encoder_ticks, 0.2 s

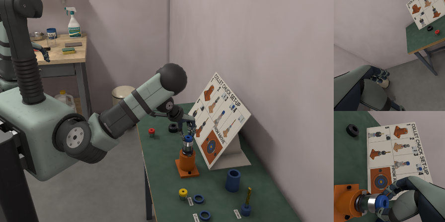R joints 132 30 40 116 61 17 -14, 511 -257 172, -4 -28 -96, 100 -9 -1, 28, tips 13 17 105, 21 57 106, 5 59 106, -8 36 47. L joints 167 -8 -85 125 -66 -32 -32, 304 419 372, 0 0 -100, -100 0 0, 81, tips 13 10 103, 18 -89 104, 3 -89 105, -11 -90 102. Torso joints 815. Base. Camera -332 -832 895, 67 54 -51, 63 -77 1
3555,2393,2499,3373,2741,2243,1893,28,13,17,105,21,57,106,5,59,106,-8,36,47,3944,1962,1083,3465,1297,1684,1684,81,13,10,103,18,-89,104,3,-89,105,-11,-90,102,815,0,0,2048

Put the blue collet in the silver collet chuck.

3609,2427,2503,3385,2756,2211,1867,31,13,15,105,21,60,105,5,62,106,-8,35,48,3945,1960,1082,3466,1297,1683,1683,81,13,10,103,18,-89,104,3,-89,105,-11,-90,102,815,0,0,2048
